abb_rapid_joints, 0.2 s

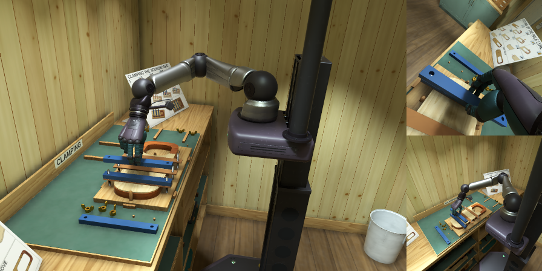R joints 45 88 85 110 -72 51 -32, 445 181 142, 1 0 -100, 1 100 0, 21, tips 15 28 124, 24 64 125, 6 64 125, -10 43 56, -22 42 51. Torso joints 836. Base. Camera 125 1067 647, 11 -91 -41, -99 -14 5
MoveAbsJ [45.0,88.0,84.7,109.9,-71.7,51.4,-31.9], vmax, fine, tool0;
g_MoveTo 21.3;
Set_thumb [14.9,28.1,124.4];
Set_index [23.5,64.2,125.3];
Set_middle [5.8,64.5,125.4];
Set_ring [-10.0,43.2,56.0];
Set_little [-21.8,41.9,51.1];
Set_torso [836.5];
Set_base [0.0,0.0,0.0];

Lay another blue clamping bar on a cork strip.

MoveAbsJ [54.0,88.6,87.0,111.1,-67.4,56.5,-39.8], vmax, fine, tool0;
g_MoveTo 6.4;
Set_thumb [16.0,42.9,120.3];
Set_index [22.7,57.3,123.4];
Set_middle [5.5,57.4,123.1];
Set_ring [-10.1,43.4,55.9];
Set_little [-21.4,41.9,51.2];
